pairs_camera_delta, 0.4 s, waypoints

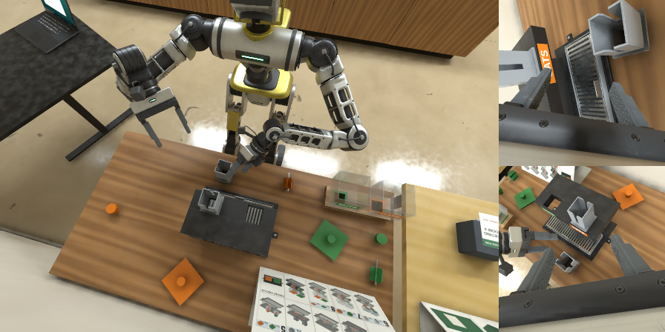R -218 -86 638, 36 83 42, -86 47 -19, 78. L -43 21 828, -58 66 49, 54 -14 83, 82. Base. Camera 933, -1 -39 -92

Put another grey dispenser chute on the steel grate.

L: position x=-9 y=-8 z=+12 rotation rx=+28.2 ry=-7.9 rz=-7.2 | base forward=+0 left=+0 turn_left=+0.0
